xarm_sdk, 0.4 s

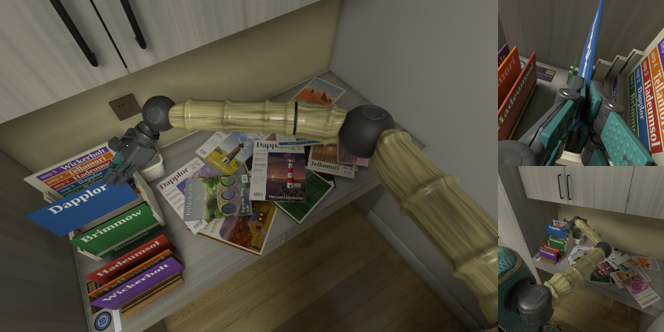R 862 256 315, -5 80 -60, 100 7 0, 4. Base. Camera 340 66 909, 52 -20 -83, -46 -89 -7
arm.set_servo_cartesian([862.1, 256.3, 314.8, 179.9, -53.4, 93.8])
arm.set_gripper_position(34)
base.move(0.0, 0.0, 0.0)

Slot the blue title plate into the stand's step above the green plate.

arm.set_servo_cartesian([860.4, 252.6, 303.7, 179.0, -54.8, 94.7])
arm.set_gripper_position(0)
